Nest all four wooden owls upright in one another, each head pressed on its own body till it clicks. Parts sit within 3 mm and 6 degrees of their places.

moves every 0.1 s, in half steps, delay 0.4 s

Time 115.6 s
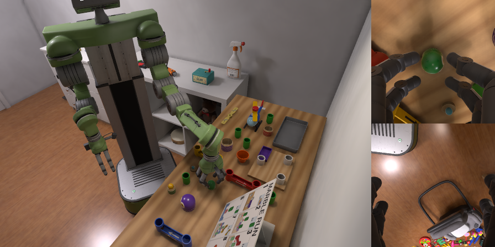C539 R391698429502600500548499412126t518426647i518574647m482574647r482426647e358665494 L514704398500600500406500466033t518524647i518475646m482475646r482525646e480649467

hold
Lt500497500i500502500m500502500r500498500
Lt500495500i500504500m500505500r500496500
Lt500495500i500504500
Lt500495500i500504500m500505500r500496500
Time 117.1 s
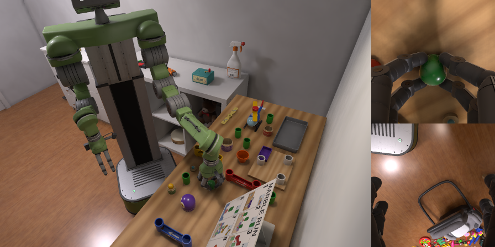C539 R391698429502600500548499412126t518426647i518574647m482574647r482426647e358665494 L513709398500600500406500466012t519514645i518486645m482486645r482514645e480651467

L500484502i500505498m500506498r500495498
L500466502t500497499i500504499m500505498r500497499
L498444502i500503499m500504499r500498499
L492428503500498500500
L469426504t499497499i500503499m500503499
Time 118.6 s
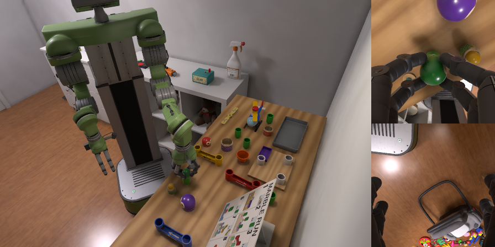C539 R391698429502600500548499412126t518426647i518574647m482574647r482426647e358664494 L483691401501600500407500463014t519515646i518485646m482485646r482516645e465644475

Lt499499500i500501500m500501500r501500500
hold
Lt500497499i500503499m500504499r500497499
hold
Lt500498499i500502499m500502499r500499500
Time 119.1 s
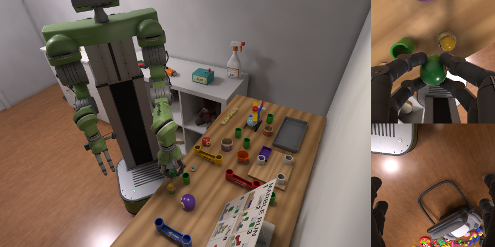C539 R391698429502600500548499412126t518426647i518574647m482574647r482426647e358664494 L473691402501600500407500462015t518515646i518484646m482484646r482516645e461644477

Li500501499
Lt500499499
hold
Lt500497499i500503499m501504499r501497499
Lt499495498i501506498m501507497r501494497
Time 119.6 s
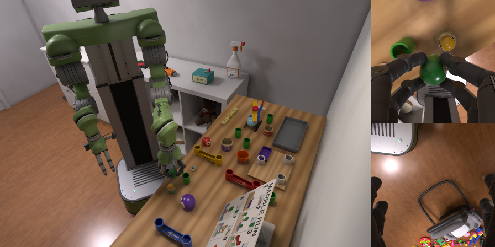C539 R391698429502600500548499412126t518426647i518574647m482574647r482426647e358664494 L473691402500600500407500462015t519515646i518484645m482484646r482516646e461644477

Lt499493498i501508497m501509497r501491497
L497498495t499494498r501492497
L491498480
L486504470t500495498m501507497r501494498
L485514465t500496499i501506499m501506498r501495499
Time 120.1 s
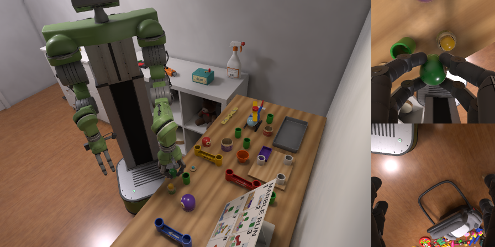C539 R391698429502600500548499412126t518426647i518574647m482574647r482426647e358664494 L473691402500600500407500462013t518514646i518485645m482485646r482515645e461644477

L488524474i501505499r501496499
L494530487
L498532498t499497499i501504499m501504499r501496499
L500530502t499498499i501502499m501503499r501498499
L500526502t499494498i501508497m501509497r501492497
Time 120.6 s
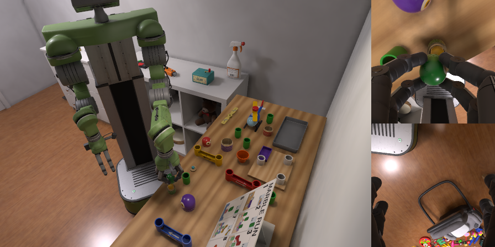C539 R391698429502600500548499412126t518426647i518574647m482574647r482426647e358664494 L471694395500600500407500462014t519515646i518485645m482485646r482515645e460643470

L500522502t500489495i501515493m501516493r501485493
L500518502t500486494i501519492m501520492r501482492
L500516502
L500518502i501518492m501519491r501482492
L500524502t499487494m500519491
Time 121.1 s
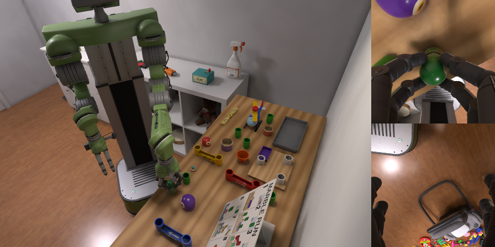C539 R391698429502600500548499412126t518426647i518574647m482574647r482426647e358664494 L470701394500600500407500462013t518514646i518486645m482485645r482515645e460647470

L500524502
L500524502e500516500
Lt499487494i500518492m500520491r500481492e500514500
Li500519492m500521491r500480492
Lt499486493i500520491m500522490r500479491
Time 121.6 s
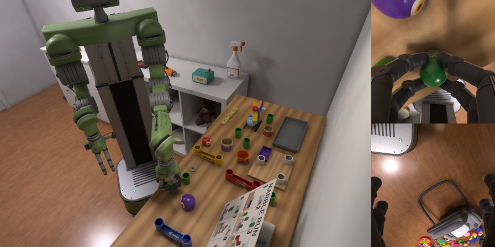C539 R390698430502600499548498412126t518426647i518574647m482574647r482426647e358664494 L470703394501600499407500462009t519512645i518487644m482486644r482514644e460648470

L499514504
L499500504t499487494
L500478502
L498454502
L498426502
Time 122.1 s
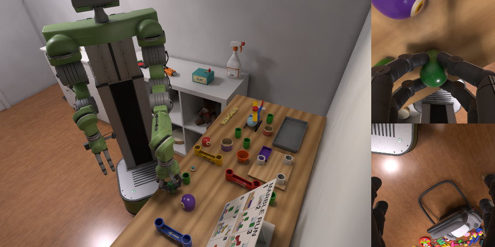C539 R390698430502600499548498412126t518426647i518574647m482574647r482426647e358664494 L470703394500600499407500462008t520511644i518487644m482487644r482514644e460649470

L499404504i500518492m500520491r500479491e501452492
L505394507
L516394513t498488494i500517492m500519491r500480491
L538418528502496500500
L564452546502494502500t498489495i500517493m500519492r500481492
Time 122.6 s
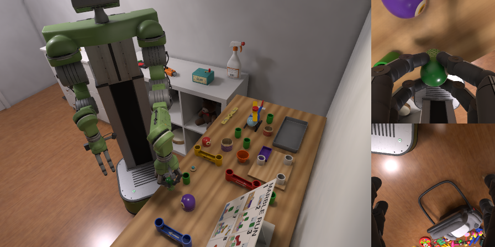C539 R390698429502600500548499412126t518426647i518574647m482574647r482426647e358664494 L470687394500600499407500462007t520511645i518488644m482487644r482515645e460641470

L584482559500492502500e534504533
Re500500498 L592496564500492500500e535520536
Re500498498 L592500564502492498500i500516493m500518492r500482492e534518533
L590498564502494500500e532506533
Re500498500 L590500564500494500500t499490495i500515493m500517492r500483493e532506531
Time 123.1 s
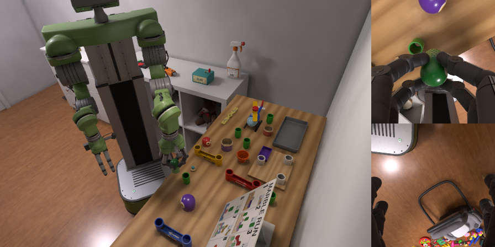C539 R391698429502600500548499412126t518426647i518574647m482574647r482426647e358664494 L482673402499600499409499459008t520511645i518488644m482487645r482515645e465632475

L592500564500492498500i500514494e532504529
L592500564502492498500m500516493
L590498564500492500500t498490496
L588500563500492500500
L590500564500492498500
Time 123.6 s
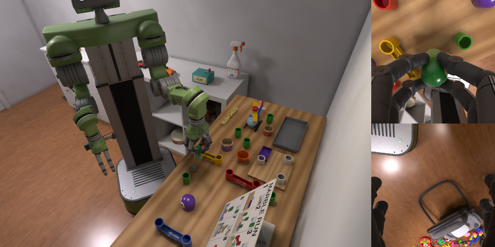C539 R391698429502600500547499412126t518426647i518574647m482574647r482426647e358664494 L506673419500600499412499453008t520511645i518488644m482487645r482515645e473635484

L590500562502494498500r500484494
L590500562500494498500
L590500562500492498500t499491496i500512495m500515494r500485494
L590498564500492498500t499492496m500514494r500486494
L588498563500492500500i500511495
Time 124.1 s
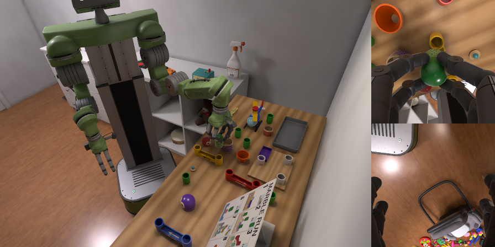C539 R391698429502600500548499412126t518426647i518574647m482574647r482426647e358664494 L530673435499600500415499447008t520512645i518488644m482487645r482515645e482635490

L588498563500492500500m500513494
L588498563500494498500
L590498564500494498500t498491496i500513495m500515494r500485494
L590498562500492498500
L588498561500492498500t498490495i500514494m500516493r500484493
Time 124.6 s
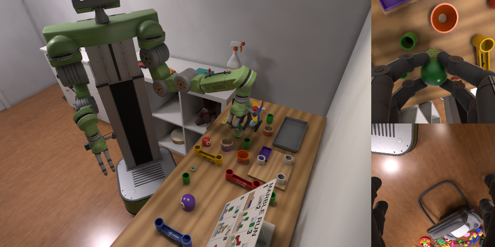C539 R391698429502600500548499412126t518426647i518574647m482574647r482426647e358664494 L554673451499600499419499441008t520512645i518487644m482487645r482515645e495633494

L586498561501492496500
L580498558501494496500
L568498548500494498500
L549498536
L527496520
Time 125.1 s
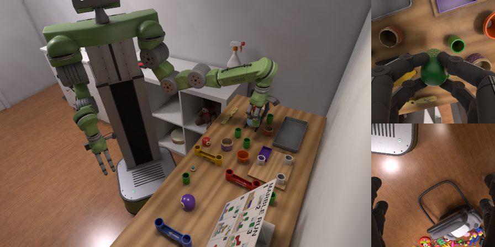C539 R391698429502600500548499412126t518426647i518574647m482574647r482426647e358664494 L578674467499600500423499436008t520512645i518487644m482486645r482515645e510630498

L509496507499500496500
hold
hold
hold
hold
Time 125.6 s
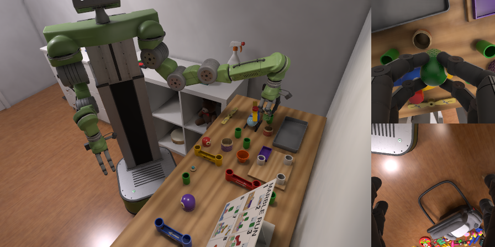C539 R391698429502600500548499412126t518426647i518574647m482574647r482426647e358664494 L590674475499600499425499434008t520511645i518487644m482486645r482515645e519627501

hold
L496498499
hold
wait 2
L511502508
L524510514502498500500
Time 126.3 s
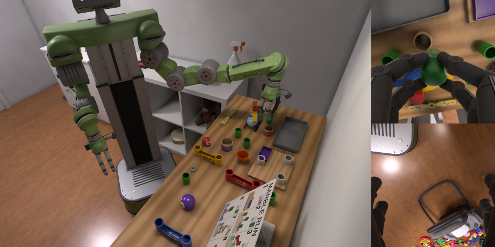C539 R391698429502600500548499412126t518426647i518574647m482574647r482426647e358664494 L589674475500600499425500434008t520511645i518487644m482486645r482515645e518628501

L528520516
L520528513
L511532508
L503532505
L500532502
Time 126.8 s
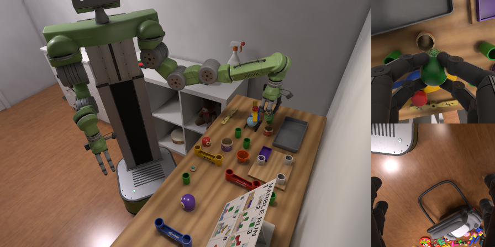C539 R391698429502600500548499412126t518426647i518574647m482574647r482426647e358664494 L593675476499600500425500433008t520511645i518487644m482486645r482515645e522627501

L498534502
L498534502
L498532502
L498528502
L496524499
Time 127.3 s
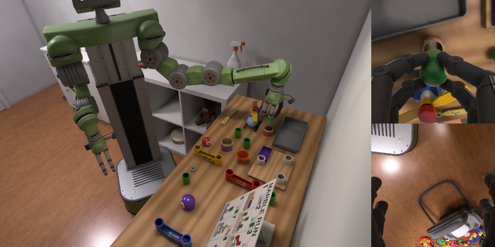C539 R391698429502600500548499412126t518426647i518574647m482574647r482426647e358664494 L595685478500600500425500433008t520511645i518487644m482486645r482515645e523632501

L496520499
L498516502
L498520502
L498526502
L496530501e498522500
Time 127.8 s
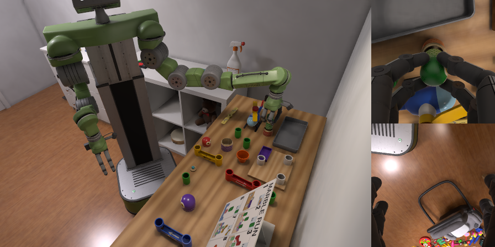C539 R391698429502600500548499412126t518426647i518574647m482574647r482426647e358664494 L595693478500600500425500433008t520511645i518487644m482486645r482515645e522637501

L496526501e498522500
Re500498498 L496516501e500516500
hold
hold
hold
